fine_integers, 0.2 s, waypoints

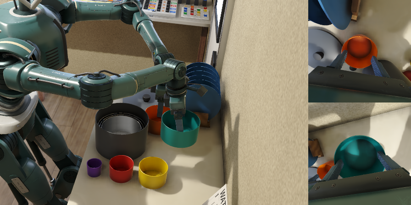R 583 -129 194, 22 -1 -98, 0 -100 1, 103. L 507 92 93, 0 0 -100, 0 -100 0, 72. Base. Camera 518 -1336 1081, -2 83 -56, 99 8 8
58283,-12883,19449,31154,14,3398,10328,50658,9184,9342,-31405,43,-62,7201,0,0,0

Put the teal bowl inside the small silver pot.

52879,-10872,20734,31173,8,3324,10789,50651,9183,9338,-31400,44,-67,7201,-10,6,0
